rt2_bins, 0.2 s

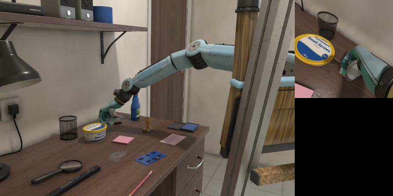R 858 427 31, -21 13 -97, 59 80 -2, 0, tips 18 38 106, 19 51 108, 7 43 69, -10 41 61, -22 40 56. Camera -400 584 450, 94 -28 -21, -28 -96 1

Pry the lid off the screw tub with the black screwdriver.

0 127 129 129 130 130 128 255 129 129 127 129 127 127 128 128 128 128 128 127 128 128 128
